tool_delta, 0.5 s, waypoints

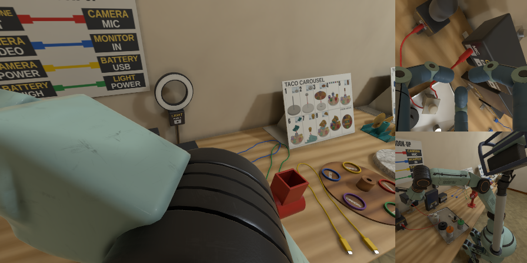R -368 252 277, -17 80 58, 72 -29 62, 21, tips 0 -18 133, 17 9 132, -16 9 133. Base. Camera 487, 0 56 83, 100 0 0

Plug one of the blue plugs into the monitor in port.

R473501489504492485527t500486501i512507501m488507501 B500499500
